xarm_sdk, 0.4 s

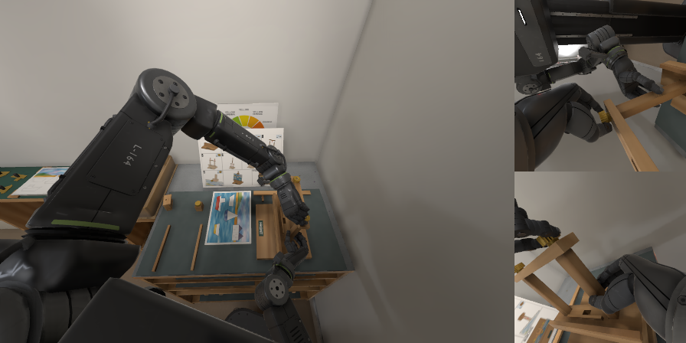R 405 -22 154, 91 33 -24, 28 -94 -20, 15, tips 12 25 104, 17 52 105, 4 52 105, -10 53 102, -23 48 92. L 415 -37 259, 10 -75 -66, 99 15 -3, 8, tips 14 -26 104, 12 -56 105, 6 -37 53, -8 -35 49, -18 -34 44. Base. Head 17 46. Camera 130 23 722, 66 20 -72, 29 -96 0
right.set_servo_cartesian([405.2, -22.4, 153.7, -140.5, -71.8, -21.3])
right.set_gripper_position(155)
right.move_thumb(12.2, 24.7, 104.1)
right.move_index(16.8, 51.7, 105.5)
right.move_middle(4.0, 52.4, 105.2)
right.move_ring(-10.4, 52.8, 102.2)
right.move_little(-23.1, 48.2, 92.1)
left.set_servo_cartesian([415.2, -37.5, 259.4, -177.1, 48.9, 101.1])
left.set_gripper_position(87)
left.move_thumb(13.5, -25.6, 103.8)
left.move_index(12.5, -56.4, 105.3)
left.move_middle(5.6, -36.6, 53.4)
left.move_ring(-8.5, -34.7, 48.6)
left.move_little(-18.2, -33.6, 43.8)
base.move(0.0, 0.0, 0.0)
head.move(16.6, 46.2)

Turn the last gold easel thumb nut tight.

right.set_servo_cartesian([405.6, -22.3, 153.5, -140.5, -71.7, -21.3])
right.set_gripper_position(1)
right.move_thumb(13.6, 44.8, 97.0)
right.move_index(16.6, 36.8, 99.8)
right.move_middle(4.1, 45.9, 102.7)
right.move_ring(-10.2, 50.4, 101.5)
right.move_little(-23.2, 48.1, 92.2)
left.set_servo_cartesian([414.7, -37.2, 258.9, -176.3, 49.0, 98.3])
left.set_gripper_position(0)
left.move_thumb(17.6, -62.3, 83.5)
left.move_index(20.7, -16.6, 81.2)
left.move_middle(5.7, -37.4, 52.9)
left.move_ring(-8.5, -35.3, 47.2)
left.move_little(-18.4, -35.3, 42.2)
